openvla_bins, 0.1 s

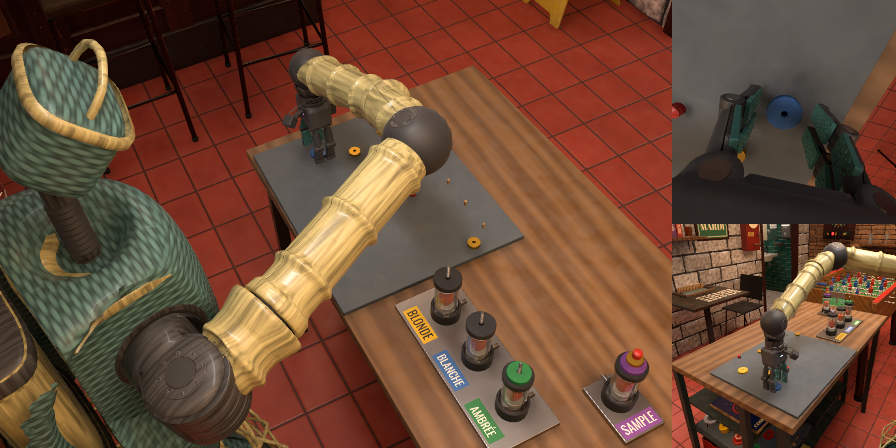R -42 -187 1806, 7 64 76, -43 -67 61, 59. Base. Camera 2124, -7 -65 -76

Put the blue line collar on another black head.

128 129 129 128 128 128 134 128 128 128
